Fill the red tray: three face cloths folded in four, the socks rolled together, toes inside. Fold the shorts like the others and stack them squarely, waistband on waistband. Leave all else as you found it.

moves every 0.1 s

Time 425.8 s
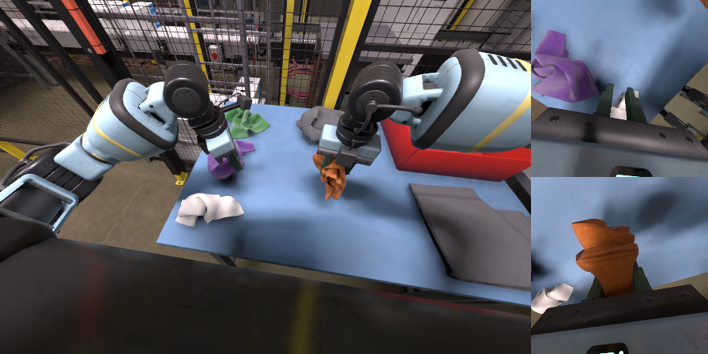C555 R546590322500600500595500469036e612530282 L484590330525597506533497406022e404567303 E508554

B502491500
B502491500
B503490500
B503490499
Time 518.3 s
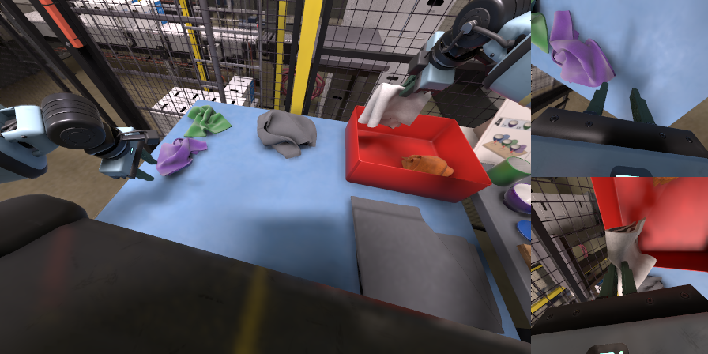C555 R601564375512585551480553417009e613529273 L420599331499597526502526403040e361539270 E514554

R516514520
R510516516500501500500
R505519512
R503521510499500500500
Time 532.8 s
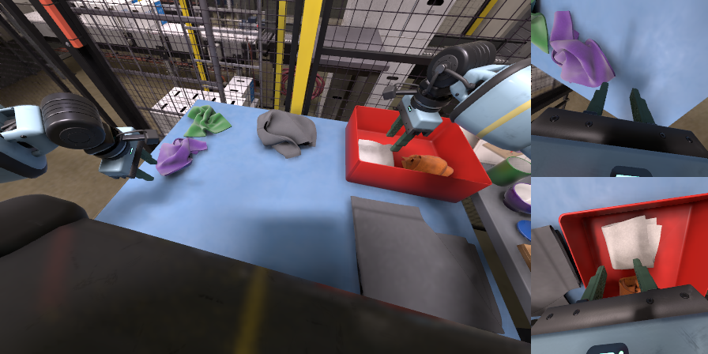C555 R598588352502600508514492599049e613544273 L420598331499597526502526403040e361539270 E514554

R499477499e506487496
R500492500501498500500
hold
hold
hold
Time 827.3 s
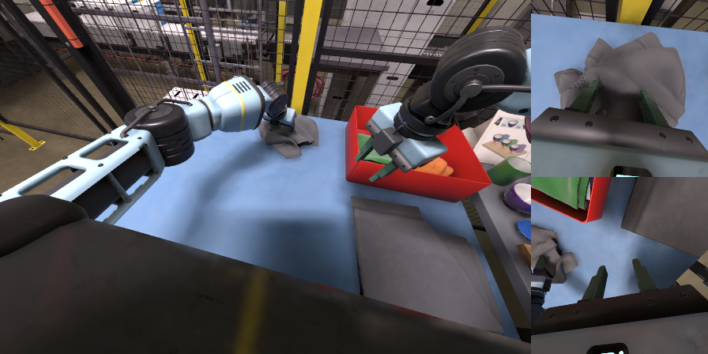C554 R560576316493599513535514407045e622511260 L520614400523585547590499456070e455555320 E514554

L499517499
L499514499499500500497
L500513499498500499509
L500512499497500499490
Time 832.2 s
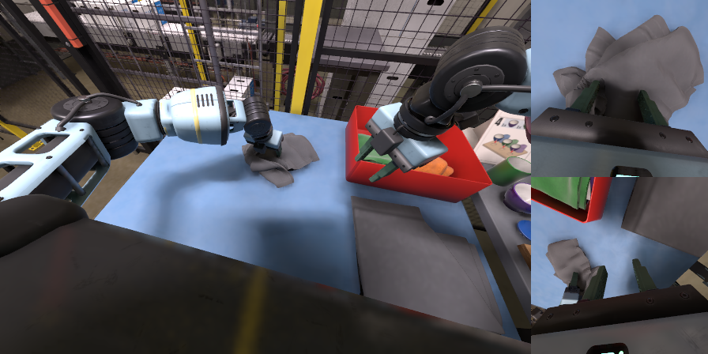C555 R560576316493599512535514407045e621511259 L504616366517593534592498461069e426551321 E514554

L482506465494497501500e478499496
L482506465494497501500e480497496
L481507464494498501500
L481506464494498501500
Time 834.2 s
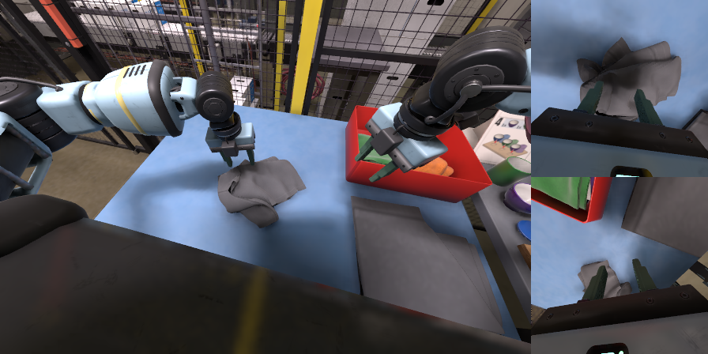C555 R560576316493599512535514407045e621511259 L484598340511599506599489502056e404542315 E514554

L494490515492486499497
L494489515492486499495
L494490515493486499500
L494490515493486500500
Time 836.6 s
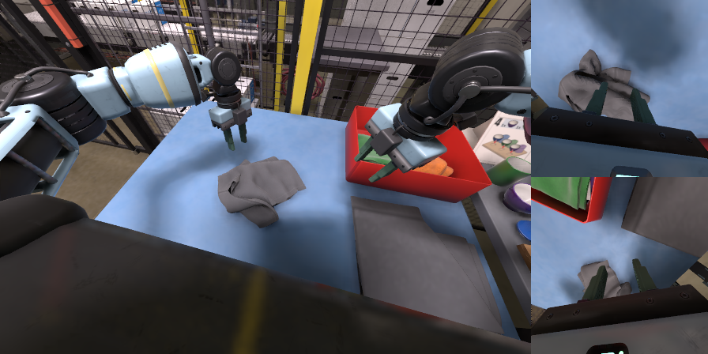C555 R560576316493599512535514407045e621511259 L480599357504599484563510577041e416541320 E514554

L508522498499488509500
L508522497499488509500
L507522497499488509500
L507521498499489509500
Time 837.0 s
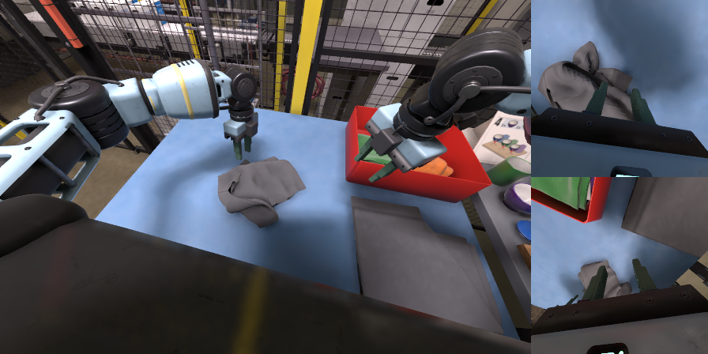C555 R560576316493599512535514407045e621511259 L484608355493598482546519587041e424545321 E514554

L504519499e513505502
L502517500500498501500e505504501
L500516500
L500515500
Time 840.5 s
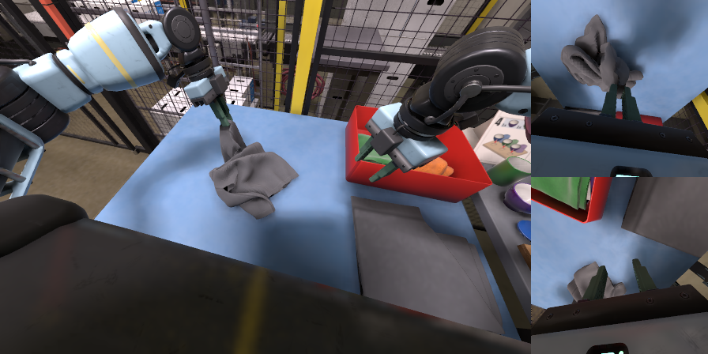C555 R560576316493599512535514407045e621511259 L474578361533593486534502594011e403538315 E514554

L495462498499493487500e481491490
L496464496498491488500e482494490
L497467496498490489500e483496490
L498466496498490489500e484495490
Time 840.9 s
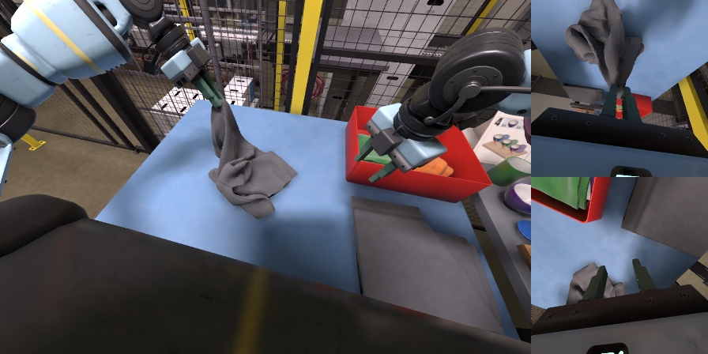C555 R560576316493599512535514407045e621511259 L472562360551585490522498598011e394535310 E514554

L498466496498490488500
L498465496498490488500
L498466496498490488500
L497466496499490489500
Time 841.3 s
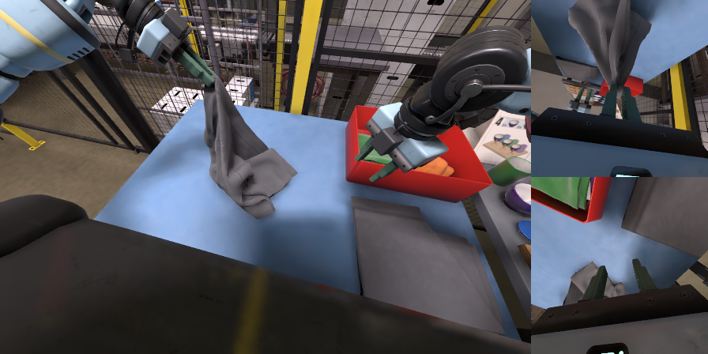C555 R560576316493599512535514407045e621511259 L472547358566575497506498600011e388533305 E514554

L497466496499490489500
L498465495498490488500
L498466497499492489500
L499466498501494491500e493492493
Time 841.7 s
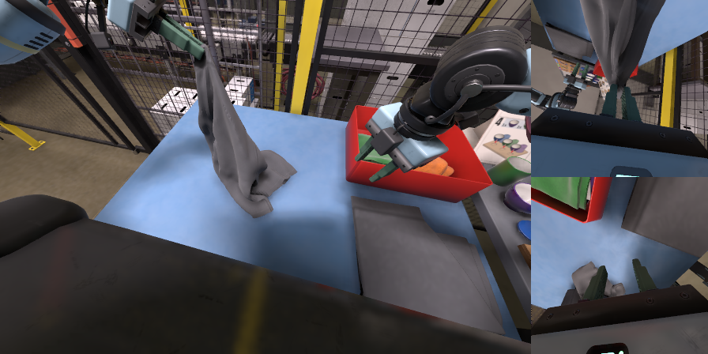C555 R560576316493599512535514407045e621511259 L471532356577563507491500600011e383532301 E514554

L500466499502495492500
L500465498501495491500
L499466498501494491500
L499466498502494491500
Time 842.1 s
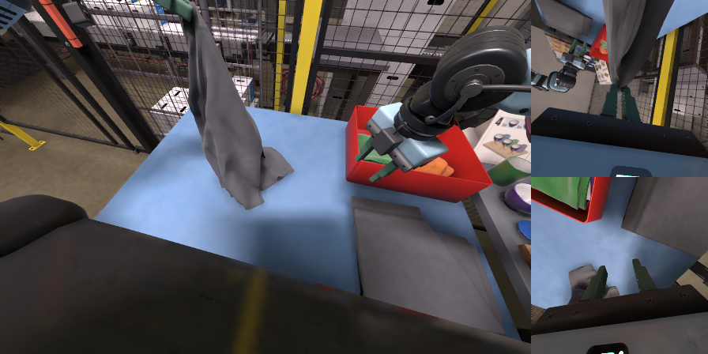C555 R560576316493599512535514407045e621511259 L471517355584552515483499598010e381529299 E514554

L500466498502495491500
L500468499501495492500
L500480500500497495500
L500493500500499498500
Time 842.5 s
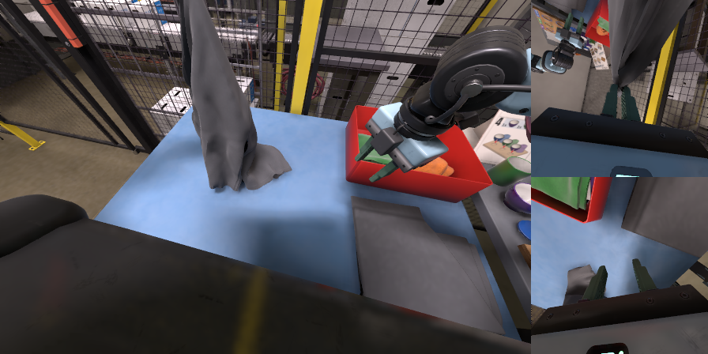C555 R560576316493599512535514407045e621511259 L470505355588543522476500597009e380527298 E514554

hold
hold
hold
hold
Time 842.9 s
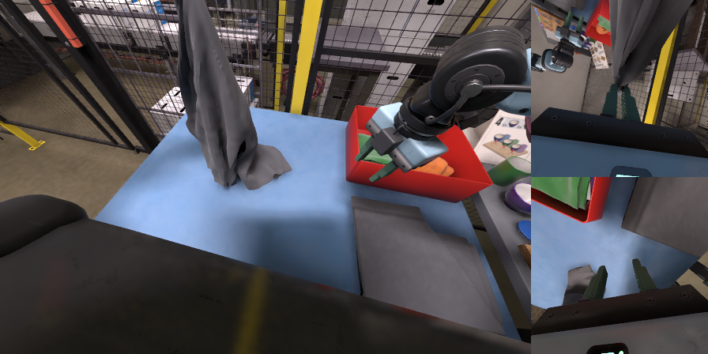C555 R560576316493599512535514407045e621511259 L471504355588542522476500597009e380527298 E514554

hold
hold
hold
hold
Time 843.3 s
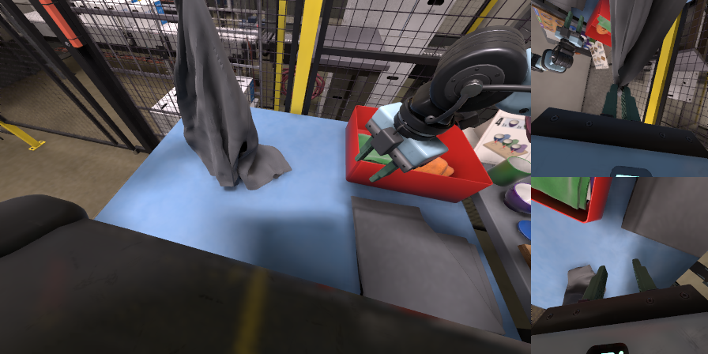C555 R560576316493599512535514407045e621511259 L471504355588543522476500597009e380527298 E514554

hold
hold
hold
hold
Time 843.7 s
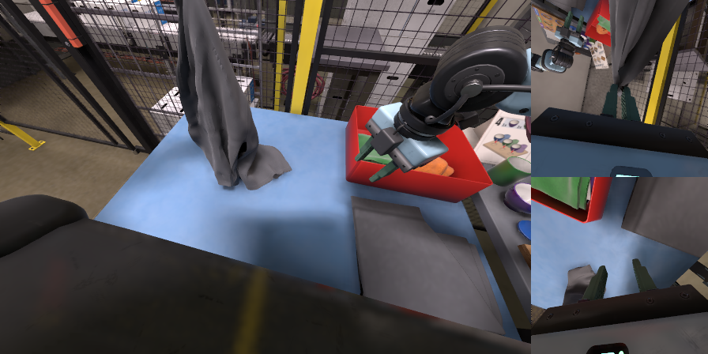C555 R560576316493599512535514407045e621511259 L471504355588543522476500597009e380527298 E514554

hold
hold
hold
hold
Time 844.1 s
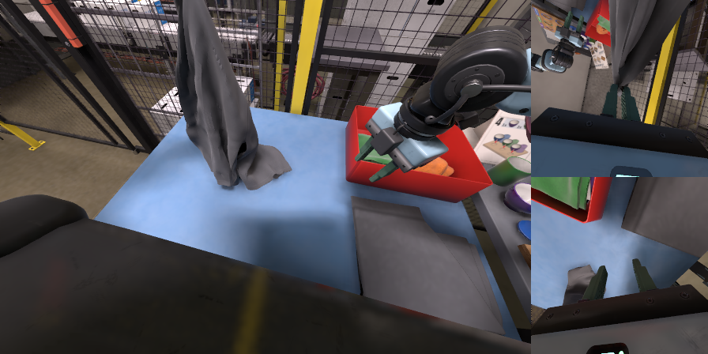C555 R560576316493599512535514407045e621511259 L471504355588543522476500597009e380527298 E514554

hold
hold
hold
hold
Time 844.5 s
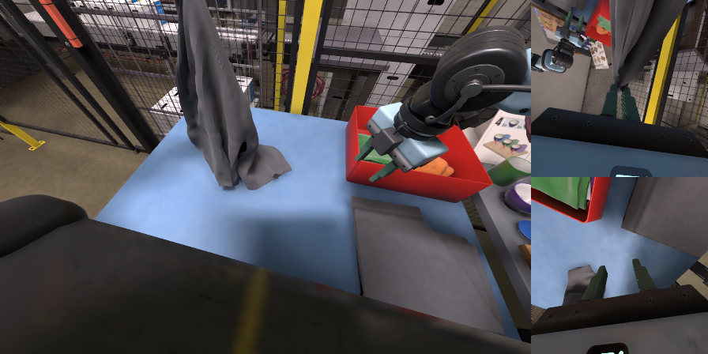C555 R560576316493599512535514407045e621511259 L471504355588543522476500597009e380527298 E514554

hold
hold
hold
hold
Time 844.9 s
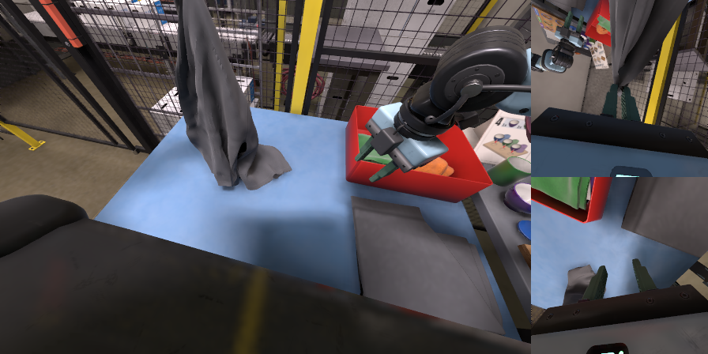C555 R560576316493599512535514407045e621511259 L471504355588543522476500597009e380527298 E514554

hold
hold
hold
hold
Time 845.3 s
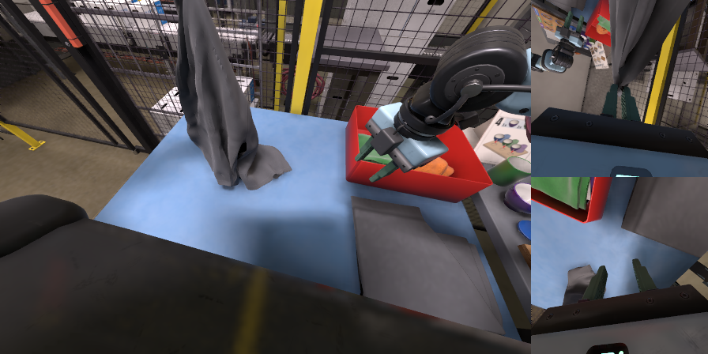C555 R560576316493599512535514407045e621511259 L471504355588543522476500597009e380527298 E514554

hold
hold
hold
hold
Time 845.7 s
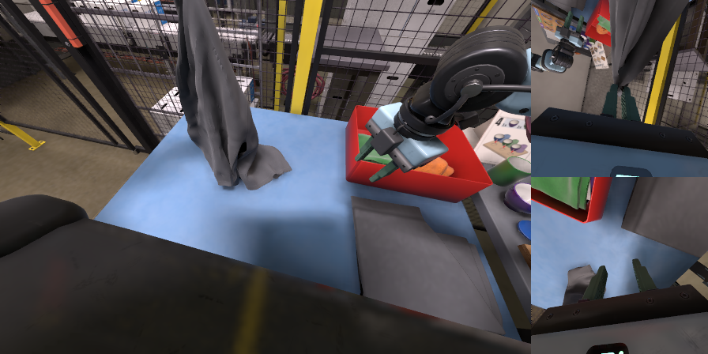C555 R560576316493599512535514407045e621511259 L471504355588543522476500597009e380527298 E514554

hold
hold
hold
hold
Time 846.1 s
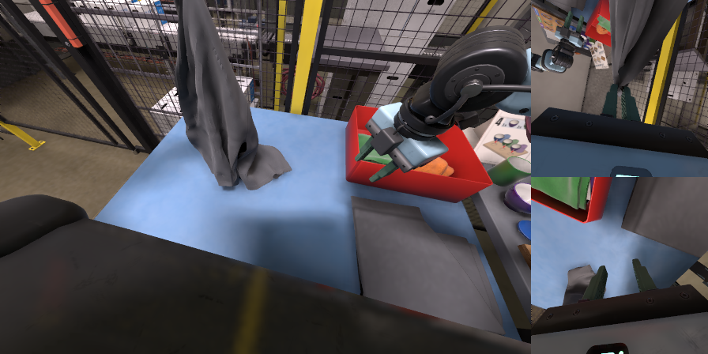C555 R560576316493599512535514407045e621511259 L471504355588543522476500597009e380527298 E514554

hold
hold
hold
hold
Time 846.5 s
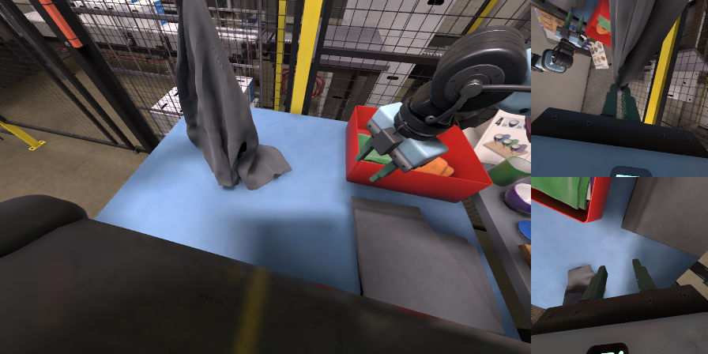C555 R560576316493599512535514407045e621511259 L471504355588543522476500597009e380527298 E514554

hold
hold
hold
L500500500501499500500
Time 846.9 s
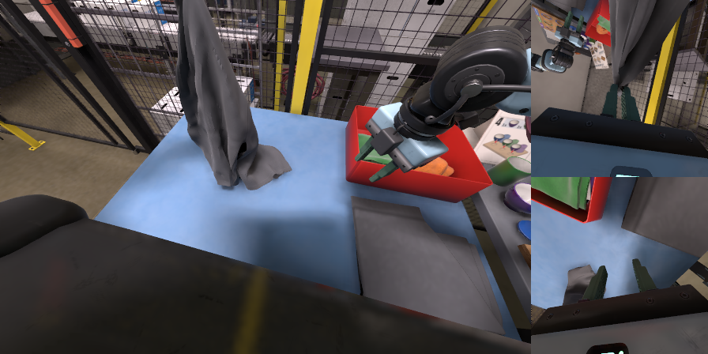C555 R560576316493599512535514407045e621511259 L471504355588543522476500597009e380527298 E514554

L502499501506497503500
L504499502511495506500
L505499501513494508500e499491497
L505500502513494508500e499491497
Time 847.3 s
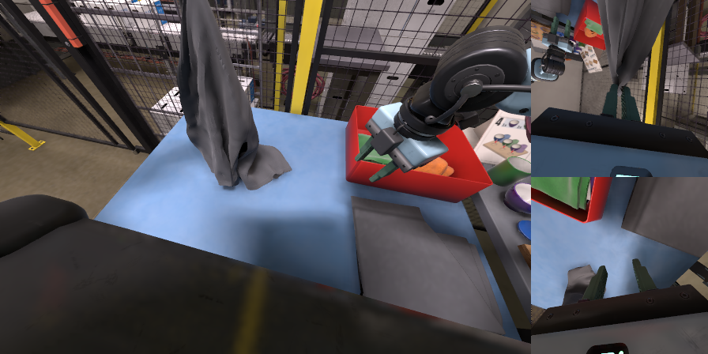C555 R560576316493599512535514407045e621511259 L472505356582546534470485594009e380525297 E514554

L504499502513494508500
L504500502513494508500
L505500503513494508500
L505500503513493508500
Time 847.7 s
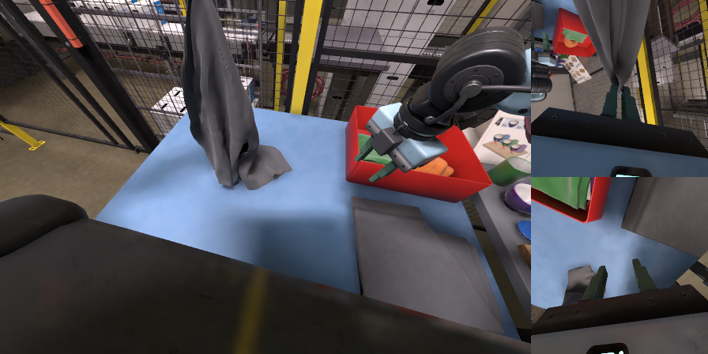C555 R560576316493599512535514407045e621511259 L474505357573547550465462586003e380522297 E514554

L505500502513493509500
L505500502513494508500
L504500502513494508500
L504500503512494509500
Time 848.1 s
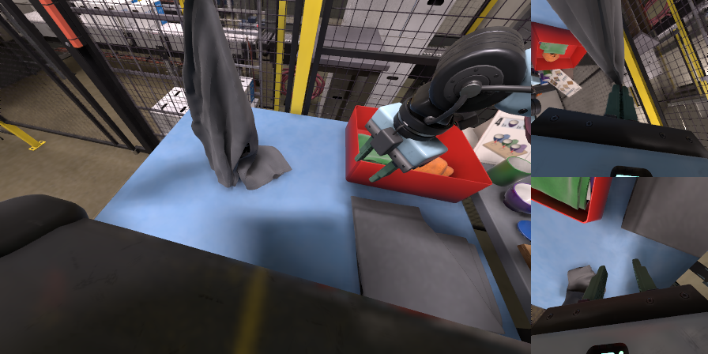C555 R560576316493599512535514407045e621511259 L476505358561544566463442573003e381520297 E514554

L505500503509493510500e514500513
L505501502506493511500e520505519
L504502503504493512500e522501518
L504501503504492513500e521495515
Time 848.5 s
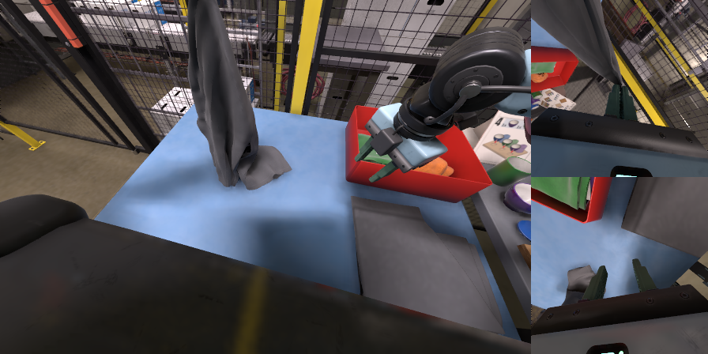C555 R560576316493599512535514407045e621511259 L478505359546546576468429562003e389521304 E514554

L504500503505492513500
L504501503505493513500
L504501503504493513500
L504501503504492512500
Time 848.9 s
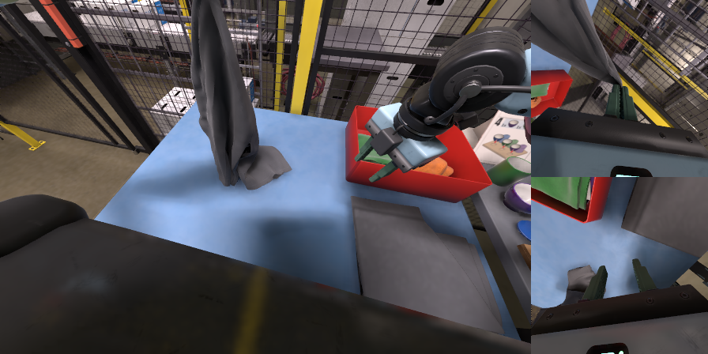C555 R560576316493599512535514407045e621511259 L480506361528548583476419554003e397516308 E514554

L505501503505492512500
L505502503505493513500
L504501503504493513500
L504501503504492513500
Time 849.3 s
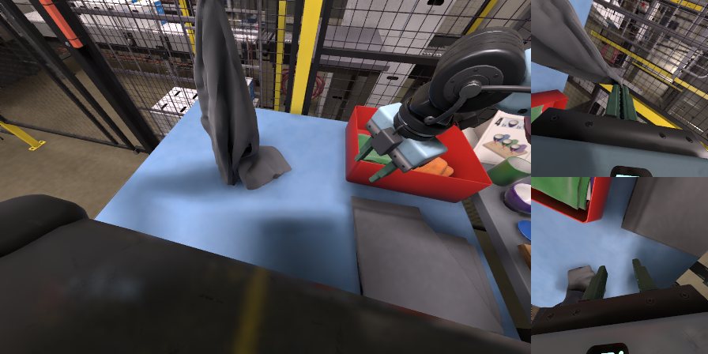C555 R560576316493599512535514407045e621511259 L481506362509546589487412546003e406511311 E514554

L504501503505492513500e520486503
L504501502505493512500
L502500501503496507500
hold
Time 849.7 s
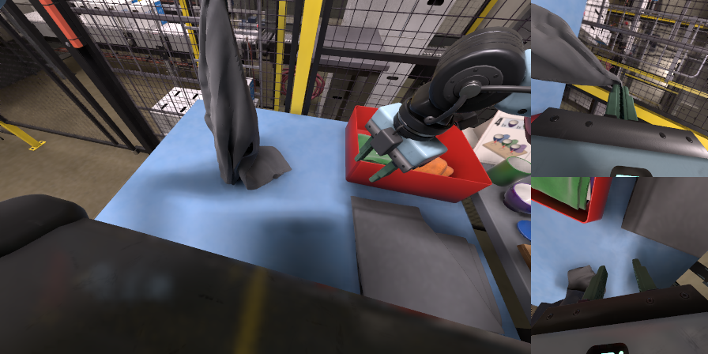C555 R560576316493599512535514407045e621511259 L483507364493540591497408540003e413507313 E514554

hold
hold
hold
hold
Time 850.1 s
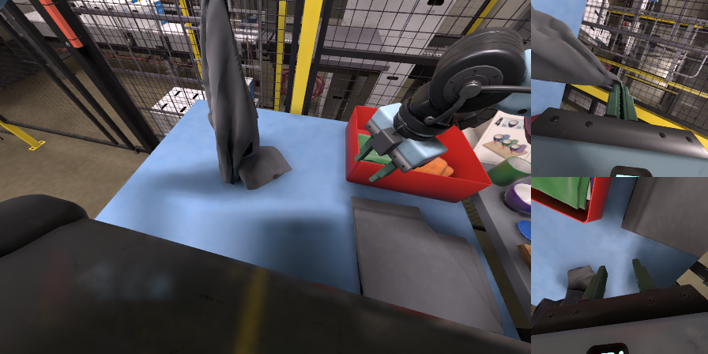C555 R560576316493599512535514407045e621511259 L483507364493540591497408540003e413507313 E514554

hold
hold
hold
hold
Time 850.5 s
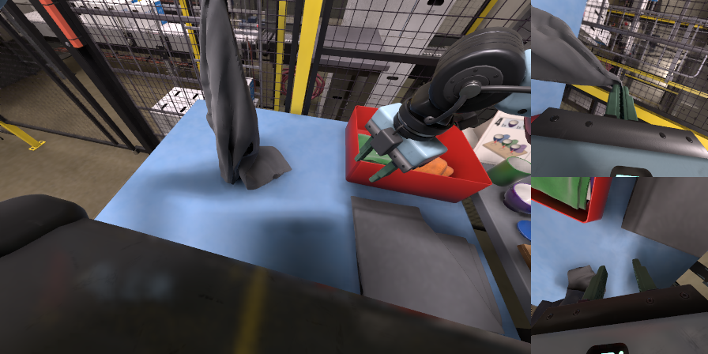C555 R560576316493599512535514407045e621511259 L483507364493540591497408540003e413507313 E514554

hold
hold
hold
hold
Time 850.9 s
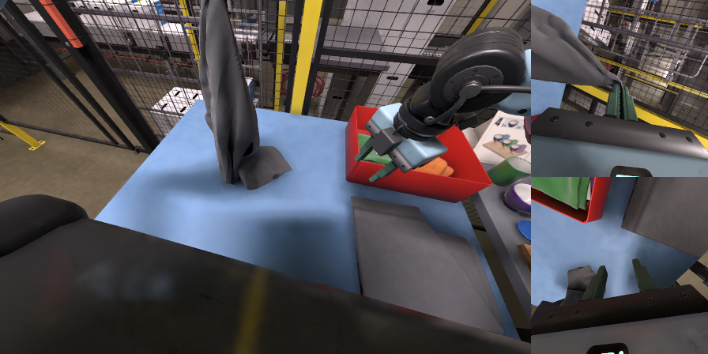C555 R560576316493599512535514407045e621511259 L483507364493540591497408540003e413507313 E514554

hold
hold
hold
hold
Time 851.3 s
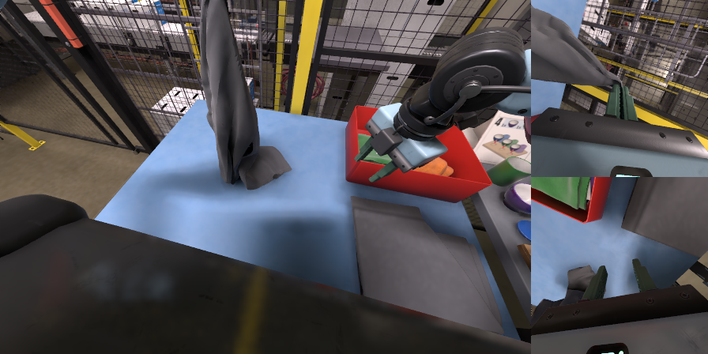C555 R560576316493599512535514407045e621511259 L483507364493540591497408540003e413507313 E514554

hold
hold
hold
hold
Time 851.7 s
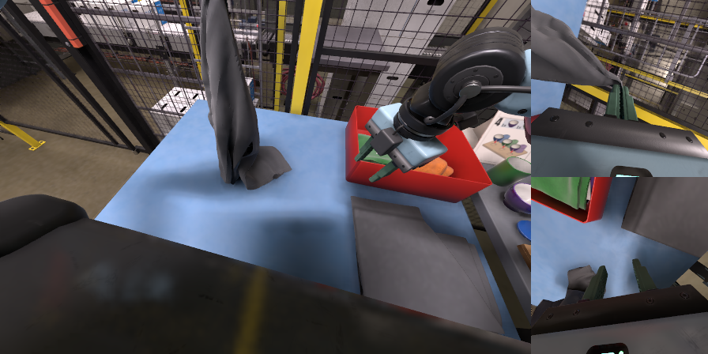C555 R560576316493599512535514407045e621511259 L483507364493540591497408540003e413507313 E514554

hold
hold
hold
hold
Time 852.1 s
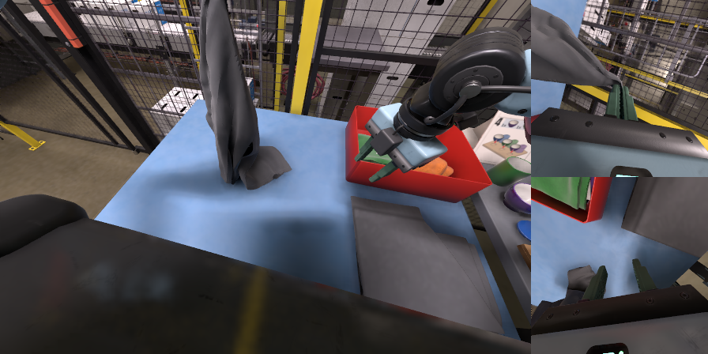C555 R560576316493599512535514407045e621511259 L483507364493540591497408540003e413507313 E514554

hold
hold
hold
hold
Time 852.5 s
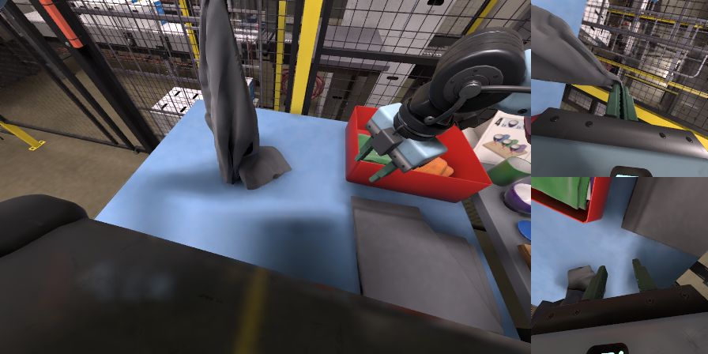C555 R560576316493599512535514407045e621511259 L483507364493540591497408540003e413507313 E514554

hold
hold
hold
hold
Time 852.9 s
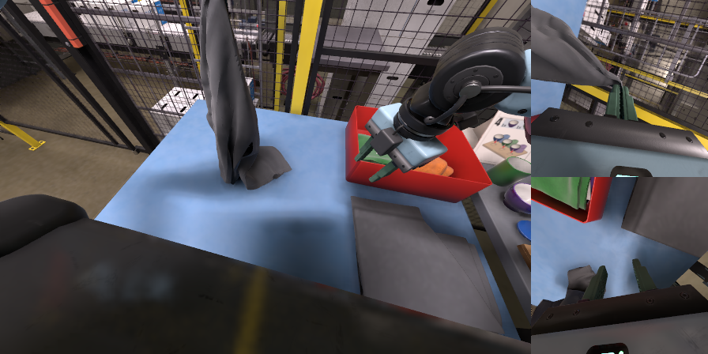C555 R560576316493599512535514407045e621511259 L483507364493540591497408540003e413507313 E514554

hold
hold
hold
hold
